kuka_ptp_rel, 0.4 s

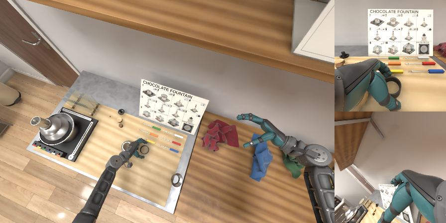R joints -38 37 27 116 117 -56 -4, 357 -309 424, -1 94 -34, 100 1 1, 96, tips 15 -12 123, 21 106 124, 4 106 125, -13 107 122. L joints -20 13 -11 78 72 -27 -35, 329 152 35, -5 -54 -84, -100 9 0, 76, tips 15 -1 124, 23 -92 126, 6 -92 126, -10 -41 66. Torso joints 646. Base. Head 0 68. Camera 217 0 985, 37 0 -93, 0 -100 0

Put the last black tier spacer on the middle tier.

L: GRIP(62.7)
L: SET_thumb({thumb_x 0.1, thumb_y -8.5, thumb_z 0.0})
L: SET_index({index_x 0.0, index_y 7.0, index_z 0.0})
L: SET_middle({middle_x 0.0, middle_y 7.9, middle_z 0.0})
